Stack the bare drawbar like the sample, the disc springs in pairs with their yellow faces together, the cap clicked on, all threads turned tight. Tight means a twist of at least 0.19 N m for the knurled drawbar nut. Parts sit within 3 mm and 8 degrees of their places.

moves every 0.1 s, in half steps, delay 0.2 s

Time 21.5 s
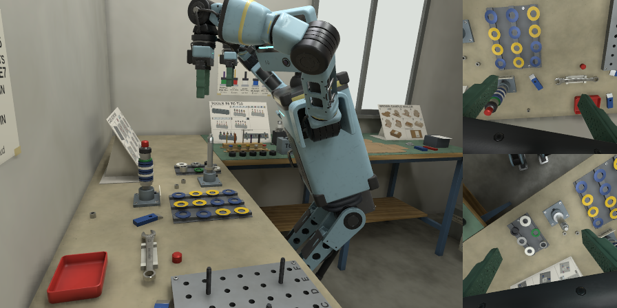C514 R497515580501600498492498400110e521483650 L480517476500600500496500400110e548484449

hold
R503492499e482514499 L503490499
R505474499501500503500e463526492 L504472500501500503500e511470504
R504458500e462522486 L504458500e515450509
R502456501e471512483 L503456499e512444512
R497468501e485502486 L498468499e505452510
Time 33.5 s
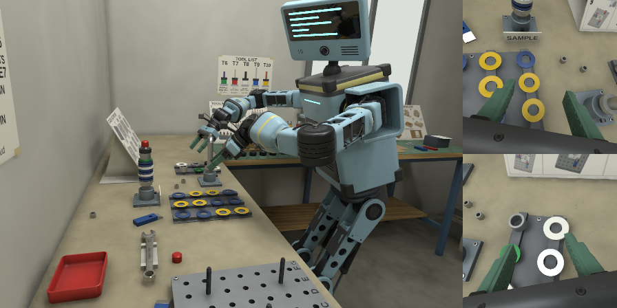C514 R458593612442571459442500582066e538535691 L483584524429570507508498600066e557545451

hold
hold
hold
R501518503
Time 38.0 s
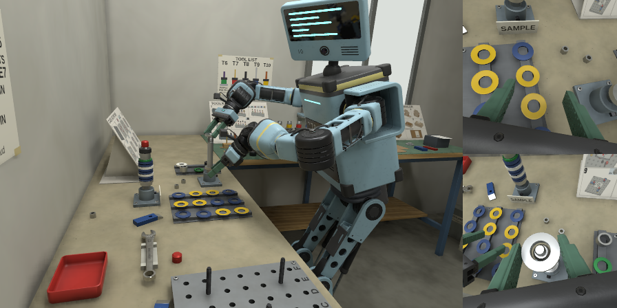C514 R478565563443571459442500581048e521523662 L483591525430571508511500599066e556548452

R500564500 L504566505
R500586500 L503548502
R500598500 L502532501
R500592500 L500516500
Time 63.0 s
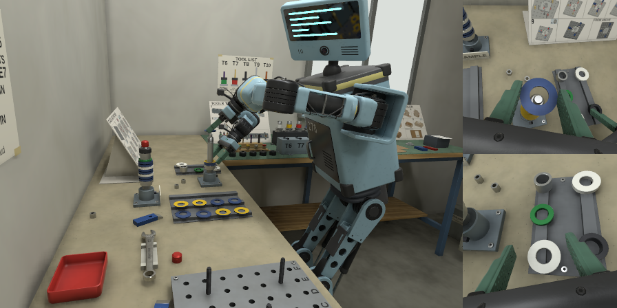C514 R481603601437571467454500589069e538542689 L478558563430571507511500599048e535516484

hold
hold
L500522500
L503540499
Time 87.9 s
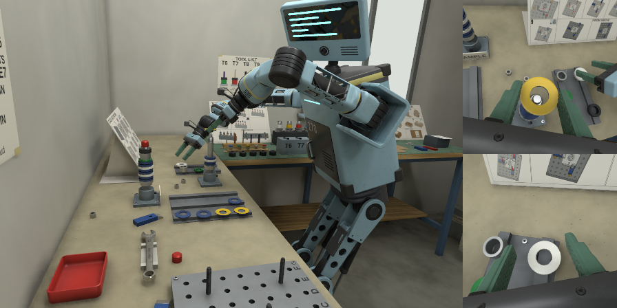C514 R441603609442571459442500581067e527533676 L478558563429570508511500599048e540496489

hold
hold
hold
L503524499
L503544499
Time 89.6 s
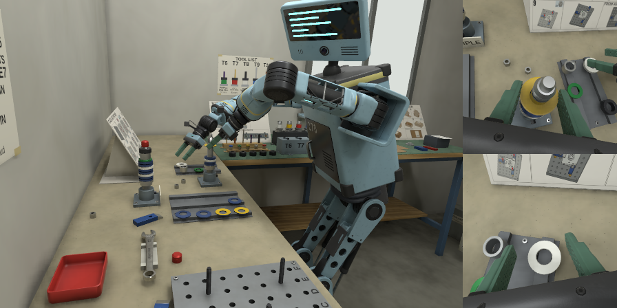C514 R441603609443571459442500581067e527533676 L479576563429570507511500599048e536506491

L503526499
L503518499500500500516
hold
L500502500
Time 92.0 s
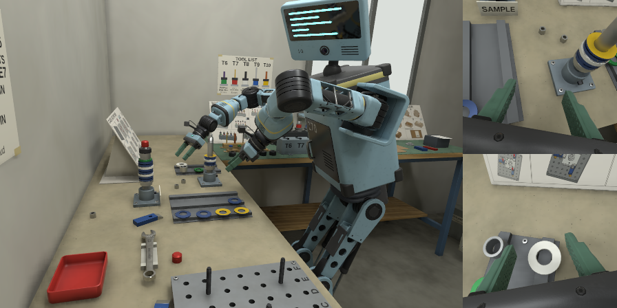C514 R441603609442571459442500581067e527532676 L500591538429570508511500599064e543512468

L512534409e581556408
L509528424e574544430
L505526440e563540449
L502512466
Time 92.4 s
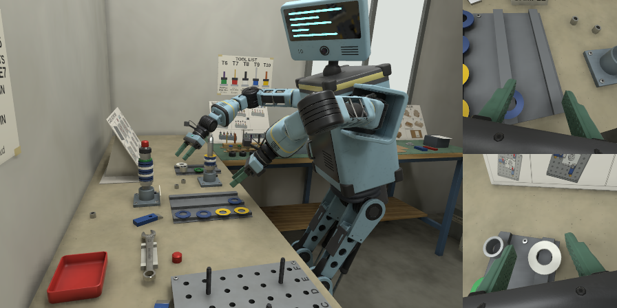C514 R441602609442571459442500581067e527532676 L504599518430571508511500599064e559525447

hold
hold
hold
L497526501
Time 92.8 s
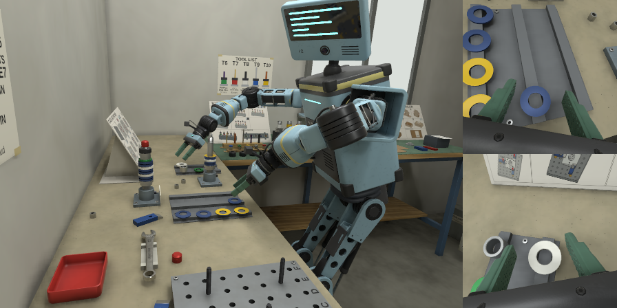C514 R441603609443571459442500581067e527532676 L505602509430571508511500599064e567530440

L497550501
L497548501
L500532500
L502516501
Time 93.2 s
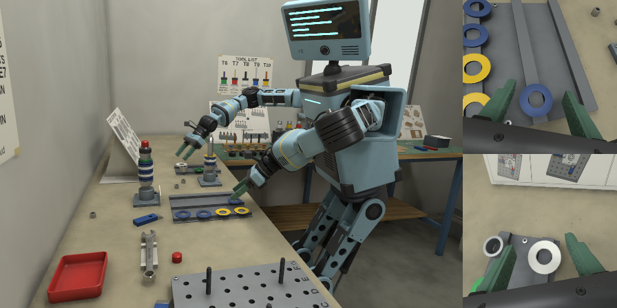C514 R441603609443571459442500581067e527532676 L504608509430571507511500599064e566533441

hold
hold
L498500499500500500471
hold
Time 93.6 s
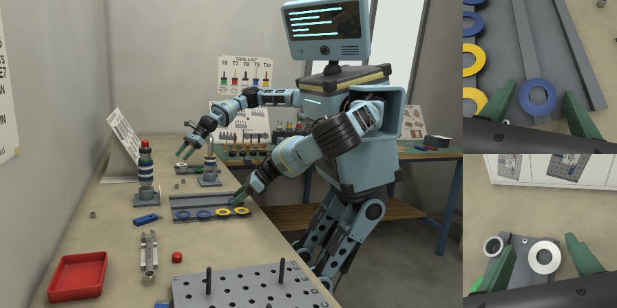C514 R441603609443571459442500581067e527532676 L504612510430571508511500599064e565536442

hold
hold
hold
hold
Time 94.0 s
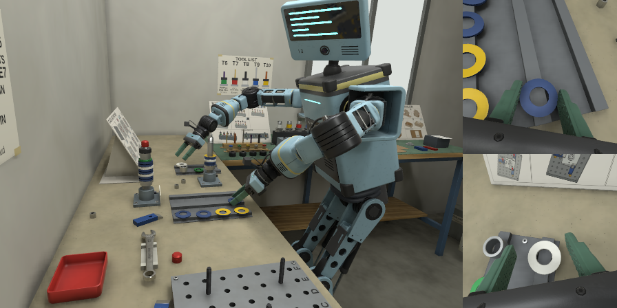C514 R441603609443571459442500581067e527532676 L504612510430571508511500599048e565536442

L499478502
L497454505
L492432516
L485420528
L479418543
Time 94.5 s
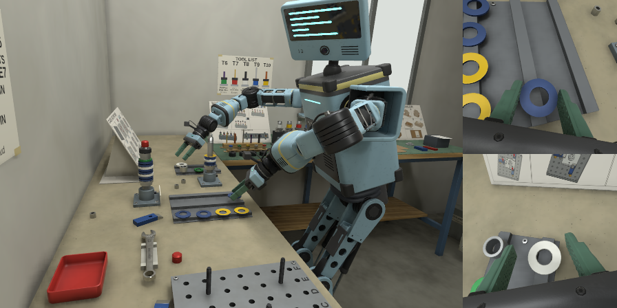C514 R441603609443571459442500581067e527532676 L504605510430571508511500599048e566533441

L474422552e460452536
L472426558e455448543
L468426560
L468426560
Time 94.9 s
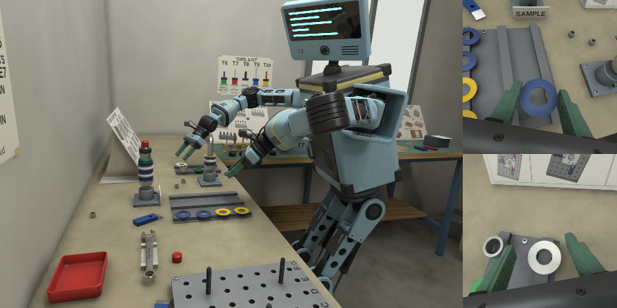C514 R441603609443571459442500581067e527532676 L499588520430571508511500599048e560523446

L470426561
L470428561
L469428563501500503500
L467434567
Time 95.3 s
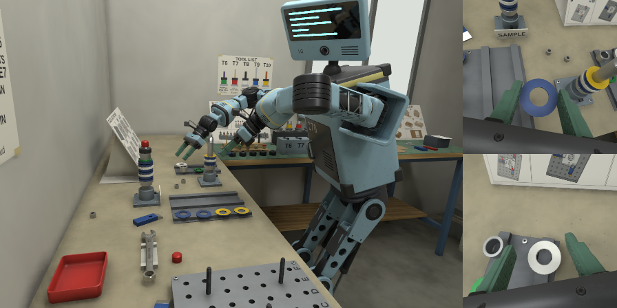C514 R441603609443571459442500581067e527532676 L493574532430571507511500599048e551512457

L464446572
L462466580e466476575
L460484583
L464498572
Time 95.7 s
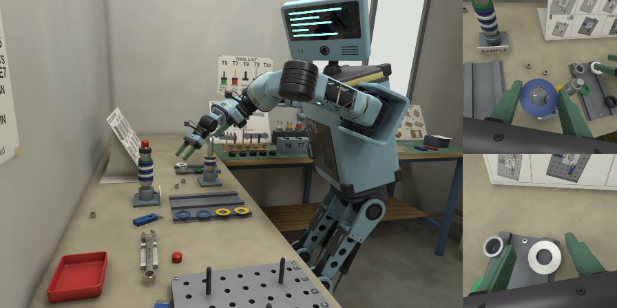C514 R441603609443571459442500581067e527532676 L485559549429570508511500599048e545505470

L475506553
L486506527
hold
hold
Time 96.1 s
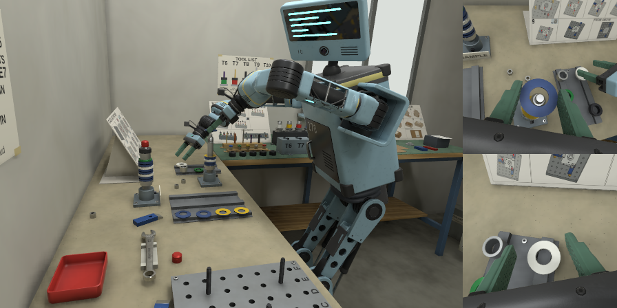C514 R441603610443571459442500581067e527533676 L478558563429570508511500599048e538504485

hold
L503522499
L503542499
L500538500
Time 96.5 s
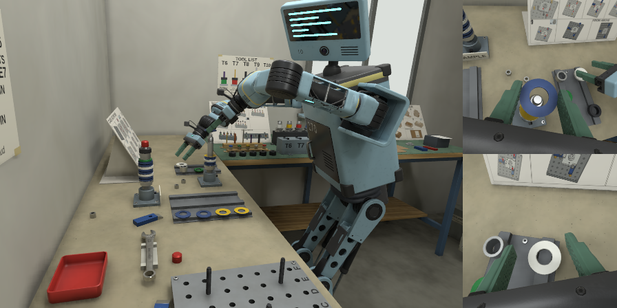C514 R441603609443571459442500581067e527533676 L478559563429570508511500599048e538504486

L500520500
L500512500
R500504500 L500514500
R500528500 L500524500
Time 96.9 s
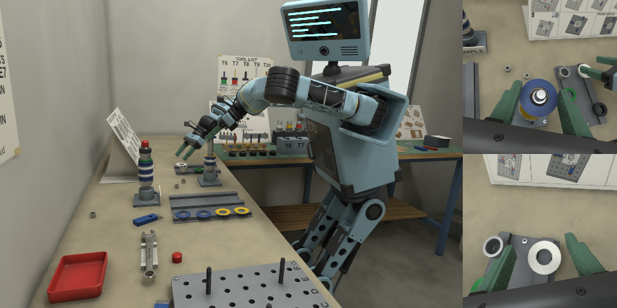C514 R441603609443571459442500581067e527533676 L478566563429570508511500599048e536508486

R500550500 L500534500
R500550500 L500540500
R500532500 L500542500
R500514500 L501546498e496520507
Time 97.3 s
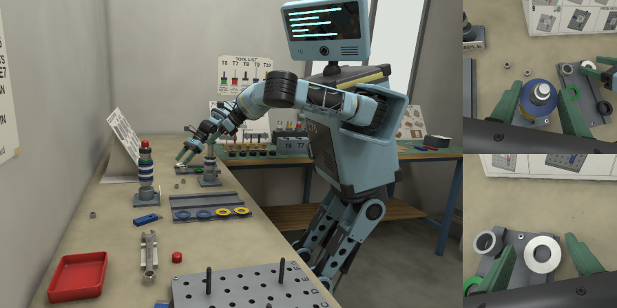C514 R441610609443571459442500581067e527536675 L478572563429570508511500599048e535512487

R501504498500500500470 L501544498
R500500500 L500532500
L502522501501500498516
L500506500
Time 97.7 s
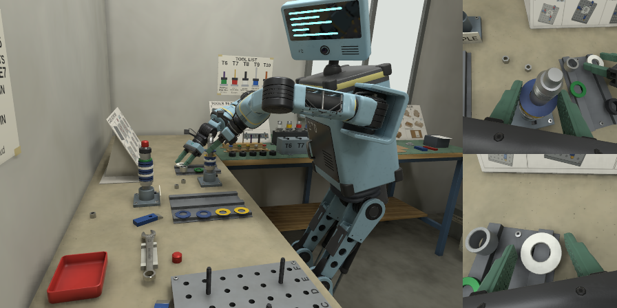C514 R441612609442571459442500581065e526538673 L478580563429570508511500599048e535516488

hold
L500500500
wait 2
R501478498 L521498496
R503454495 L544496489
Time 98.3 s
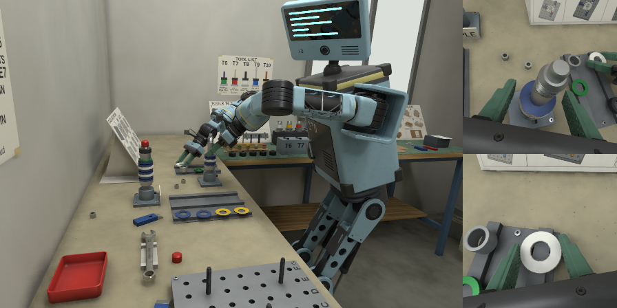C514 R441613609443571459442500581051e526538673 L478583563430571508511499599064e534518488

R513430487 L559496468
R527420479 L562504444
R537418466 L544514424
R544424459 L521522410498500499503
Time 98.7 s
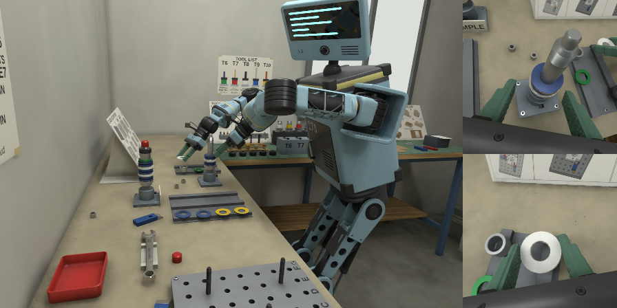C514 R442604608442571459442500581051e527534676 L486582560429570508511500599064e536517484

R547428453 L508528405
R548428454e502460504 L505528403e547508421
R551428454 L503528402e553508420
R552428452 L503526402e558510427
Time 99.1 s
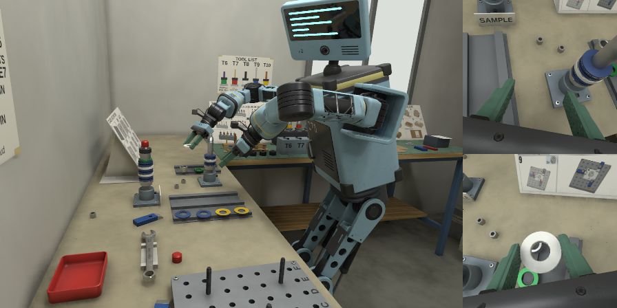C514 R452585598442571459442500581051e529526679 L493587538430571508511500599067e543519466

R550428451 L505526403
R549430450 L504526404
R551440446 L504530404
R550446437 L502526403e575528440
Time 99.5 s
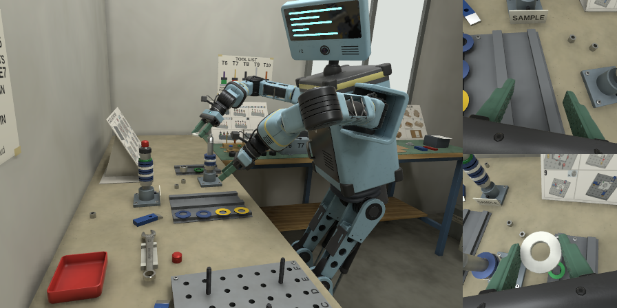C514 R463569588442570459442500582051e529517678 L494593517430571508511500599067e556520450

R545464425 L503526402e577528446
R540484417 L504526404e573526455
R530498427 L502522419e561524469
R519506446 L501516440
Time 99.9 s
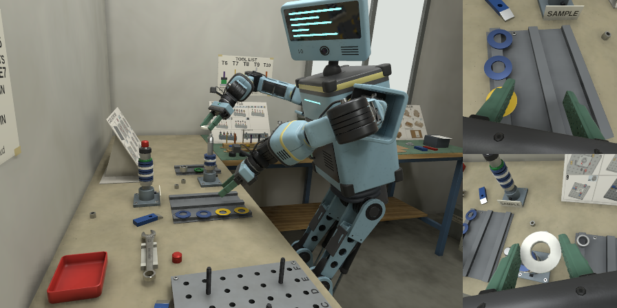C514 R474559573442571459442500581051e526511671 L494599496430571508511500599067e572526437

R509508470 L501508468
L499502490
hold
hold
